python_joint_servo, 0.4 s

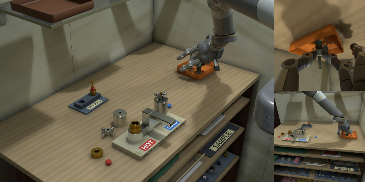R joints 22 82 -37 71 -50 -32 9, 669 -542 62, 54 -36 -76, 62 78 7, 10, tips 0 -18 175, 30 95 176, 0 16 178, -30 95 176. Torso joints 908. Camera -88 923 860, 53 -68 -51, -79 -61 0
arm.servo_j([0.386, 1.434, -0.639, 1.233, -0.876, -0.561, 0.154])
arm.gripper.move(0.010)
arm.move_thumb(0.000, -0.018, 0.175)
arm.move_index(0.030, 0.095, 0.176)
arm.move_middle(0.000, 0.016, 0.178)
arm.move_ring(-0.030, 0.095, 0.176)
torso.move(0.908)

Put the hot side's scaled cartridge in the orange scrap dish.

arm.servo_j([0.386, 1.436, -0.638, 1.232, -0.877, -0.560, 0.155])
arm.gripper.move(0.016)
arm.move_thumb(0.000, -0.021, 0.175)
arm.move_middle(0.000, 0.018, 0.177)
